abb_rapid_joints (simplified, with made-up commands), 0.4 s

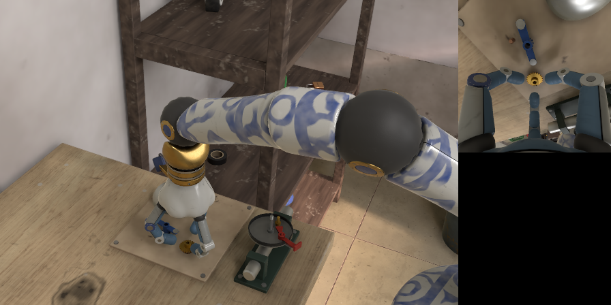R joints -53 52 -49 84 42 63 130, 554 203 26, 0 -1 -100, -71 -71 0, 37, tips 0 -26 133, 23 13 133, -23 13 133. Torso joints 530. Camera 16 754 784, 51 -62 -59, -76 -65 3
MoveAbsJ [-52.7,51.9,-49.2,84.4,41.6,63.1,130.1], v10, fine, tool0;
g_MoveTo 36.6;
Set_thumb [0.0,-26.4,132.6];
Set_index [22.9,13.3,132.6];
Set_middle [-22.6,12.8,132.6];
Set_torso [530.3];

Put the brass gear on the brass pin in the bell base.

MoveAbsJ [-52.4,52.7,-48.6,84.9,42.2,61.9,129.6], v30, fine, tool0;
g_MoveTo 37.0;
Set_thumb [0.0,-25.8,132.6];
Set_index [22.5,12.6,132.8];
Set_middle [-22.9,12.9,132.7];
